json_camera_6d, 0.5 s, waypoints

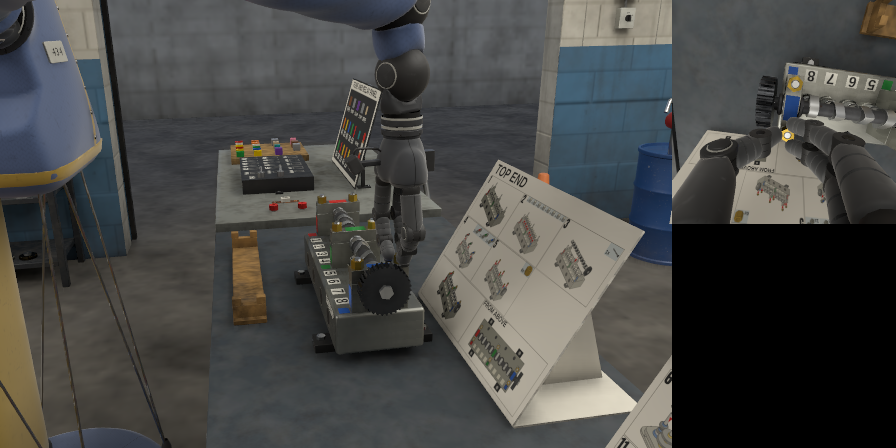R 99 40 928, 2 95 31, -24 -30 92, 4, tips 0 -14 176, 15 12 177, -15 12 178. Base. Camera 513, -2 -95 -31
{"arm": {"position": [0.099, 0.040, 0.928], "rotation": [-0.970, 0.099, -0.223, -0.243, -0.298, 0.923], "gripper": 0.004, "thumb": [0.000, -0.014, 0.176], "index": [0.015, 0.012, 0.177], "middle": [-0.015, 0.012, 0.178]}, "base": [0.000, 0.000, 0.000]}

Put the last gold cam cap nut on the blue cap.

{"arm": {"position": [0.096, 0.040, 0.928], "rotation": [-0.737, -0.195, 0.647, 0.675, -0.246, 0.695], "gripper": 0.000, "thumb": [0.000, -0.009, 0.174], "index": [0.015, 0.009, 0.176], "middle": [-0.015, 0.007, 0.176]}, "base": [0.000, 0.000, 0.000]}
